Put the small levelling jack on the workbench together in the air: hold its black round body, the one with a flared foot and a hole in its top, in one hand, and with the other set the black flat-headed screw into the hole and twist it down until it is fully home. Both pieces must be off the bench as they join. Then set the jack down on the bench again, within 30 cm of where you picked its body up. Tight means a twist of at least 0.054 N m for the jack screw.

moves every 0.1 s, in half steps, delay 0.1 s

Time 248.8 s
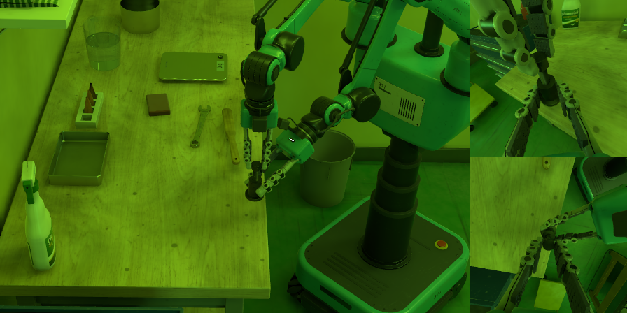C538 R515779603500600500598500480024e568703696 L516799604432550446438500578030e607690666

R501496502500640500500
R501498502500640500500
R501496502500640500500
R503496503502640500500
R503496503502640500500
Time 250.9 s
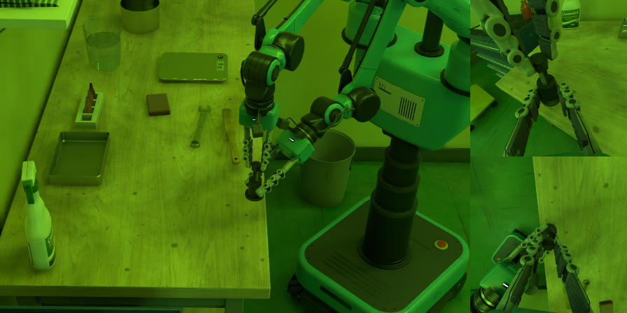C538 R515779603500600500404500526029e568703696 L516799604432550446438500578030e607690666

R501496502500410500500
R503496503500376500500
R503496503500362498500
R503496503500360498500
R501496502499360498500
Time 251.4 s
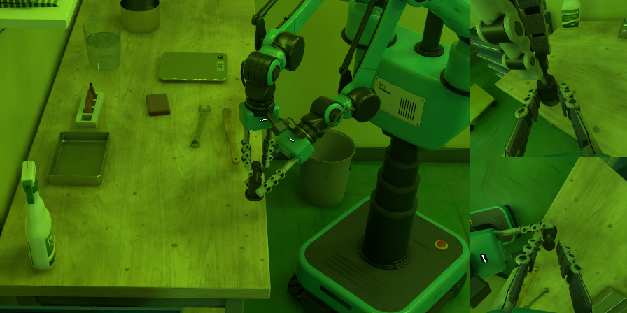C538 R515779603501600501420501440034e568703696 L516799604432550446438500578030e607690666

R500498502498360500500
R501498502498360500500
R501496502498360500500
R501496502500360500500
R501496502500360500500
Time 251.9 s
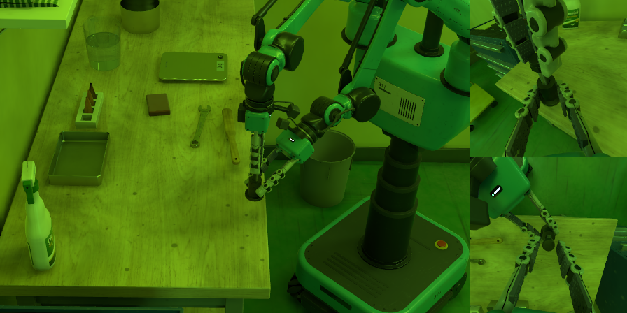C538 R515779603501600500502500400034e568703696 L516799604432550446438500578030e607690666

R501496502500360500500
R503496503498360500500
R501496502498360500500
R501496502498360500500
R501496502500360500500
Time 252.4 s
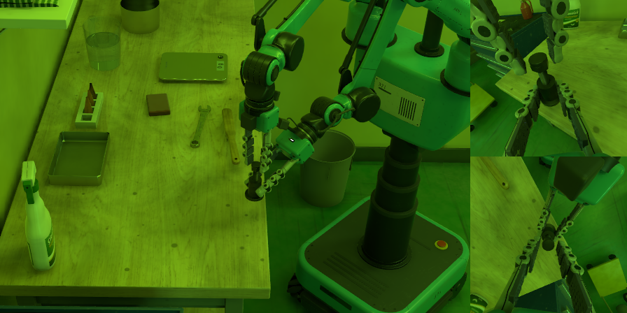C538 R515779603501600500592499460034e568703696 L516799604432550446438500578030e607690666

R501496502500360500500
R501496502500360500500
R501496502498360500500
R503496503498360500500
R503496503498360500500
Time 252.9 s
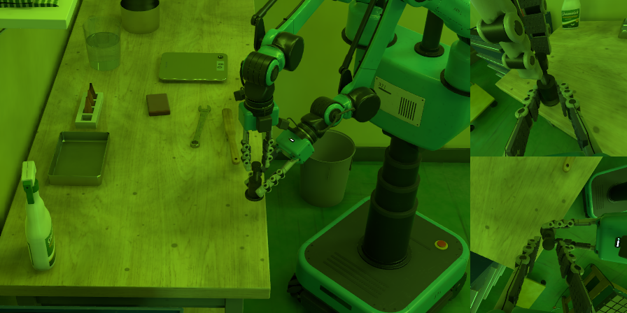C538 R515779603501600500586499551034e568703696 L516799604432550446438500578030e607690666

R501496502500360500500
R501496502500360500500
R501496502500360500500
R501498502498360500500
R501496502498360500500
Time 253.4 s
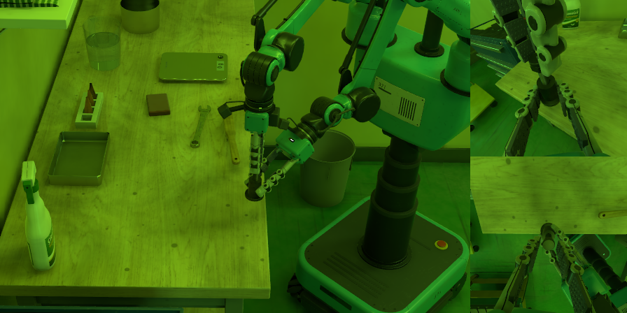C538 R515779603501600501489499599034e568703696 L516799604432550446438500578030e607690666

R501496502498360500500
R501496502498368500486
R501496502500408500500
R501496502500460500500
R503496505500532500500
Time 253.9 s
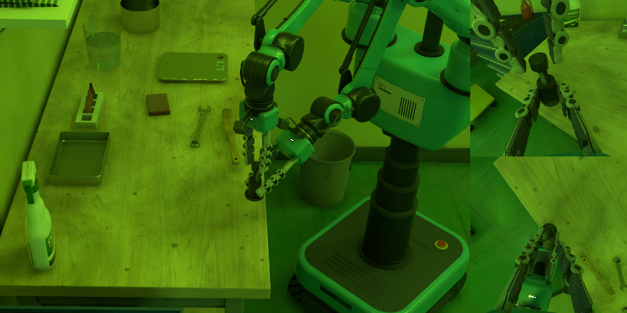C538 R515779603501600501428500569034e568703696 L516799604432550446438500578030e607690666

R503498503500588500500
R501496502500624500500
R501496502500636500500
R501496502502640500500
R501496502501640502500
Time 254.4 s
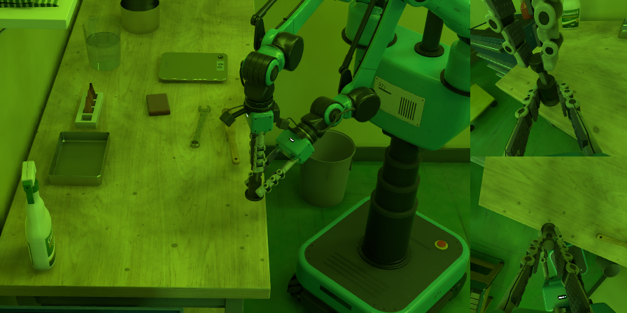C538 R515779603501600500500500600023e568703696 L516799604432550446438500578030e607690666

R501496502502640500500
R501496502501640502500
R501496502500640500500
R501496504502640500500
R501496504500640500500
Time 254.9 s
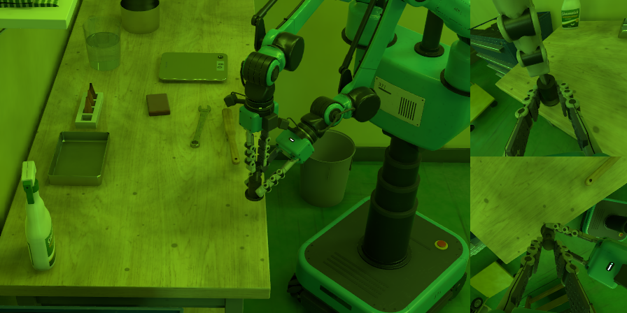C538 R515779603501600500587500550023e568703696 L516799604432550446438500578030e607690666

R503496505502640500500
R503496503502640500500
R503496503502640500500
R501496502500640500500
R501496502500640500500
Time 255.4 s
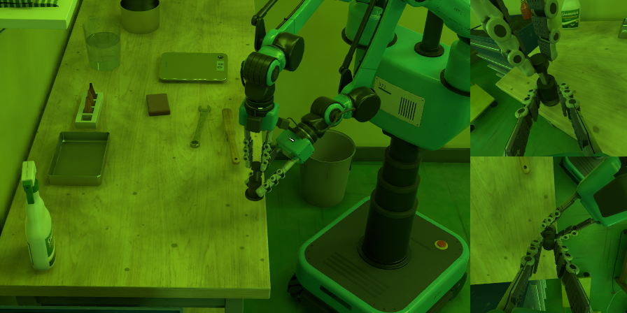C538 R515779603500600500581500442023e568703696 L516799604432550446438500578030e607690666

R501496502500640500500
R501496502500640500500
R503496503502640500500
R503496503502642500500
R503496503502642500500
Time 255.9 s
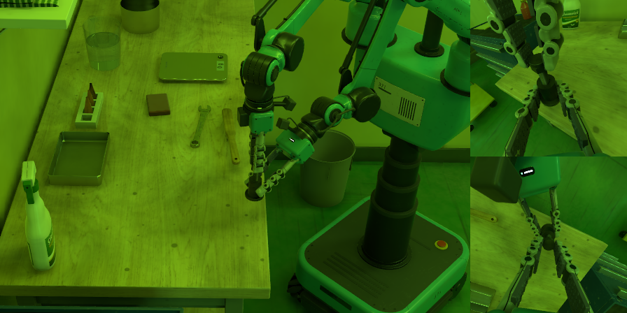C538 R515779603501600500501500400023e568703696 L516799604432550446438499578030e607690666

R501496502500640500500
R501496502500640500500
R501496502500640500500
R503496503500640500500
R503496503502640500500
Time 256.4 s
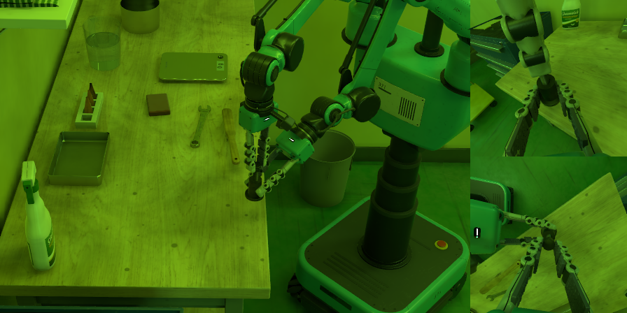C538 R515779603501600500414501449023e568703696 L516799604432550446438500578030e607690666

R503496503502640500500
R501496502500632500500
R501496502500594500500
R501496502500550500500
hold
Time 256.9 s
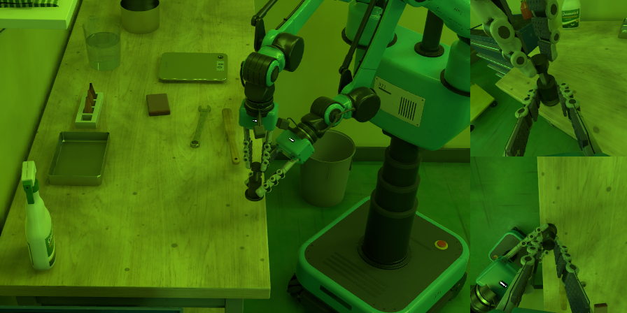C538 R515779603501600501404501529023e568703696 L516799604432550446438500578030e607690666

hold
hold
R501496502500498500511
R501496502500492500500
R501496502498452500500
R501496502498410500500
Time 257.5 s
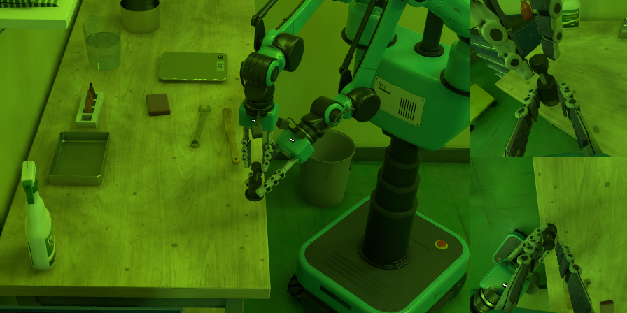C538 R515779603501600501403501523034e568703696 L516799604432550446438500578030e607690666

R501496502498374500500
R501496502500364500500
R501496502500360500500
R503496503500360500500
R503496503498360500500
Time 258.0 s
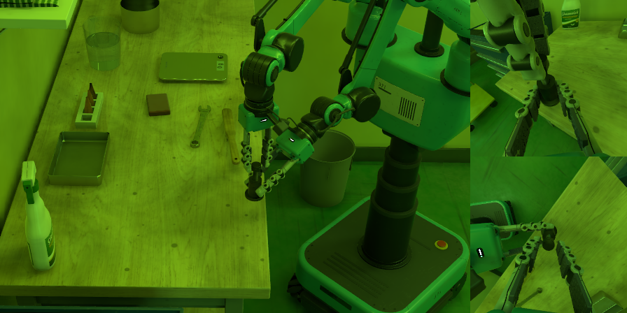C538 R515779603501600501427501432034e568703696 L516799604432550446438500578030e607690666

R503496503498360500500
R501496502498360500500
R501496502500360500500
R501496502500360500500
R501496502500360500500
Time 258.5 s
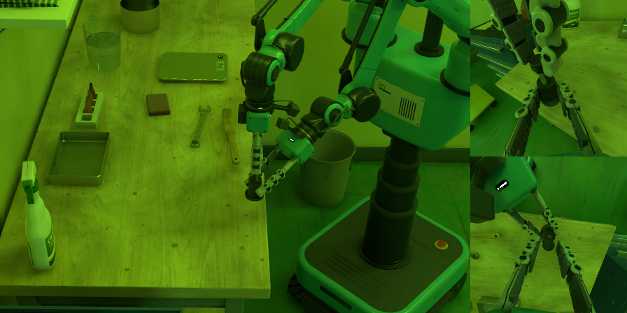C538 R515779603501600500512500401034e568703696 L516799604432550446438500578030e607690666

R501496502500360500500
R501496502500360500500
R501496502500360500500
R501496502498360500500
R501496502498360500500
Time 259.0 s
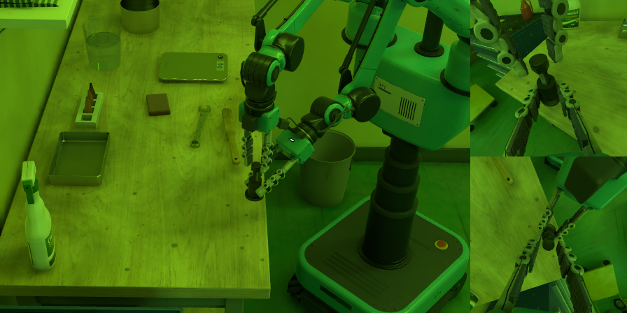C538 R515779603500600501592500460034e568703696 L516799604432550446438500578030e607690666

R501496502498360500500
R501496502500360500500
R501496502500360500500
R501496502500360500500
R503496503500360500500
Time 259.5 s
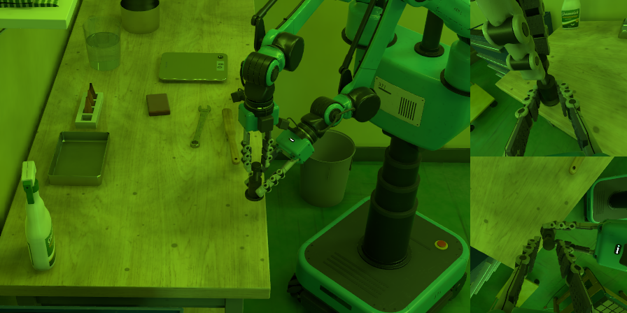C538 R515779603501600500574499567034e568703696 L516799604432550446438500578030e607690666

R503496503500360500500
R503496503498360500500
R501496502498360500500
R501496502498360500500
R501496502500360500500
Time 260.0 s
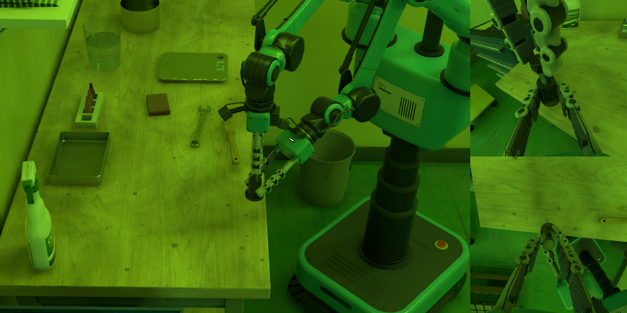C538 R515779603501600500490500599034e568703696 L516799604432550446438500578030e607690666

R501496502500366500486
R501498502500406500500
R501498502500458500500
R501498502500532500500
R501496502500588500500
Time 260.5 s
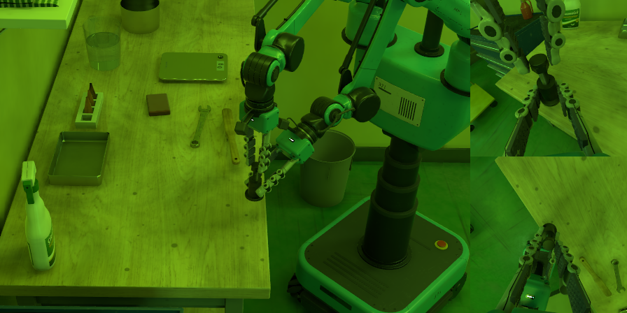C538 R515779603500600501428500569024e568703696 L516799604432550446438500578030e607690666

R501496502500626500500
R501496502500638500500
R501496502500640500500
R503496503502640500500
R503496503502640500500
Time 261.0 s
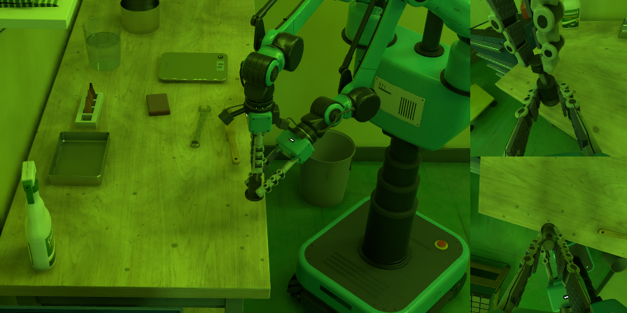C538 R515779603501600500511500599024e568703696 L516799604432550446438500578030e607690666

R503496503502640500500
R501496502502640500500
R501496502502640500500
R501496502502640500500
R501496502502640500500
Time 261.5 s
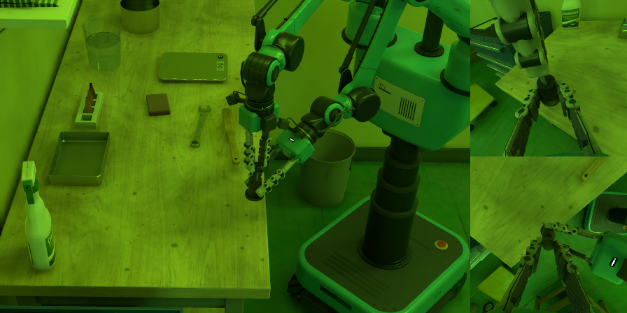C538 R515779603500600500591500541024e568703696 L516799604432550446438500578030e607690666

R503496503500640500500
R503496503500640500500
R503496503500640500500
R501496502500640500500
R501496502500640500500
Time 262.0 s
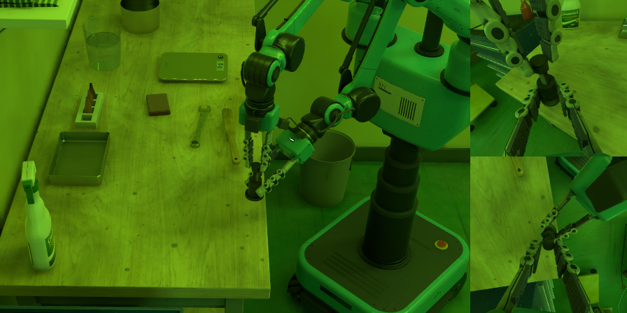C538 R515780603500600501575500434024e568703696 L516799604432550446438500578030e607690666

R501496502500640500500
R501496502500640500500
R503496503500640500500
R503496503500640500500
R503496503502642500500
